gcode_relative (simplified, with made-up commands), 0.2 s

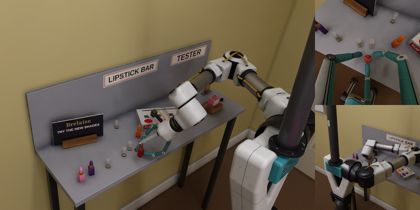R 472 57 42, 52 23 -82, -2 -96 -29, 36, tips 0 -24 199, 21 12 199, -21 12 199. Base. Camera -152 680 858, 56 -61 -56, -68 -73 11

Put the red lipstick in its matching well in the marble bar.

G91 G1 X-0.2 Y-0.3 Z-4.0 A0.0 B0.0 C0.0 S36.0
